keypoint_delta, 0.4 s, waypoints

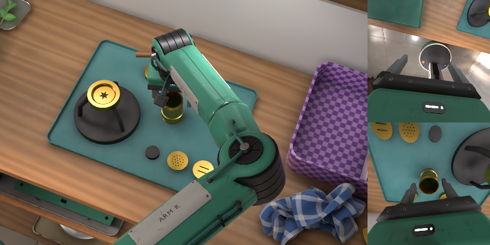R -1 1255 747, 0 100 0, -100 0 10, 68. L -502 995 637, 1 100 -1, 95 -1 -32, 110. Camera 2095, 2 88 48, 100 -2 0

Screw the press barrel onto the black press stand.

R499524499501500501501500501 L500500500500500500500500500
